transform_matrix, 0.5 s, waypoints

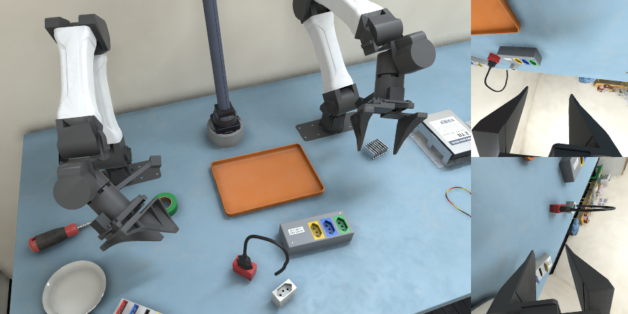R 323 -218 904, 62 48 -62, 33 56 76, 56. L 288 266 947, 71 -34 -62, 40 91 -5, 75. Camera 744 -199 1554, -64 20 -74, 31 95 -1
right matrix: -0.715 0.332 0.615 0.323 0.675 0.560 0.482 -0.218 -0.184 0.759 -0.624 0.904; gripper: 0.056
left matrix: -0.585 0.401 0.705 0.288 0.212 0.915 -0.344 0.266 -0.783 -0.051 -0.620 0.947; gripper: 0.075

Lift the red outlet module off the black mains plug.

right matrix: -0.784 -0.127 0.608 0.327 0.238 0.843 0.482 -0.185 -0.574 0.522 -0.631 0.898
left matrix: -0.586 0.461 0.666 0.288 0.238 0.884 -0.402 0.252 -0.774 -0.077 -0.628 0.954
